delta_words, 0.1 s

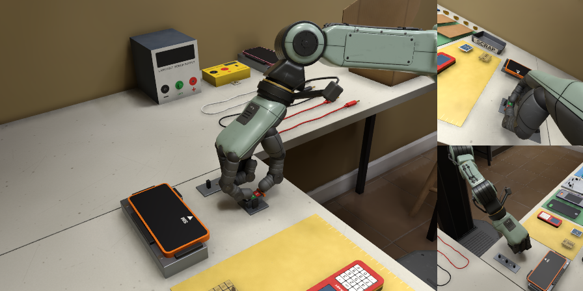R 38 440 552, 10 99 -12, -91 4 -41, 3, tips 22 40 129, 24 73 131, 8 52 89, -13 48 80. Camera 461, -3 52 85, 100 6 0

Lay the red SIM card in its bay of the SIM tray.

R left 3 up 5 near 1 tipleft 2t500500500i500500500m500500500r500500500
